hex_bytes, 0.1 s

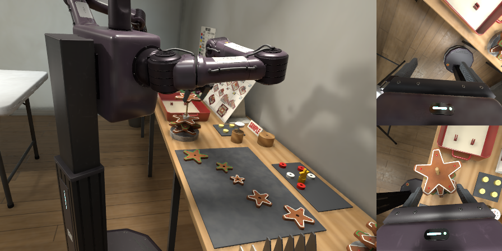R 60 342 1095, -27 88 39, 82 0 57, 88. L -253 300 1361, 0 100 0, 72 0 -69, 110. Base. Camera 555, 4 40 91, 100 -10 0

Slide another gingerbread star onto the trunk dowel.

79B7FF8C48008008003E0800800800800800800000800800800
